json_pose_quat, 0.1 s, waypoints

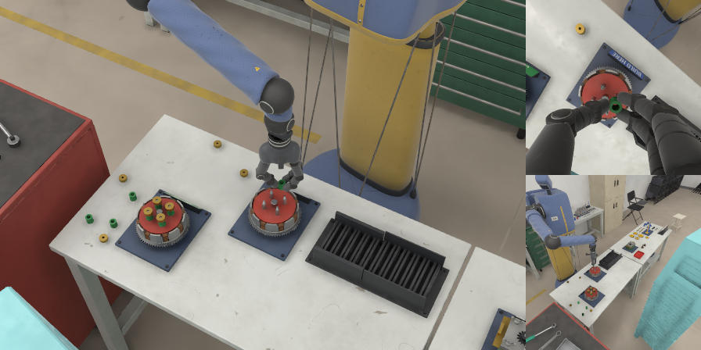R 605 107 164, -1 0 -100, -69 73 0, 10, tips 0 -16 176, 15 15 178, -15 16 178. Base. Camera 1534 888 1749, -46 -41 -79, -65 76 -3
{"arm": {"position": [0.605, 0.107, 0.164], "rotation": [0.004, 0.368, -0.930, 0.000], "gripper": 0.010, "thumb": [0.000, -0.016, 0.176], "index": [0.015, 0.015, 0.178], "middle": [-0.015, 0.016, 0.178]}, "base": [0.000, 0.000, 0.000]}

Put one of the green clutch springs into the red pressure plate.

{"arm": {"position": [0.648, 0.126, 0.148], "rotation": [0.002, 0.370, -0.929, 0.001], "gripper": 0.000, "thumb": [0.000, -0.011, 0.174], "index": [0.015, 0.011, 0.177], "middle": [-0.015, 0.010, 0.176]}, "base": [0.000, -0.001, 0.000]}
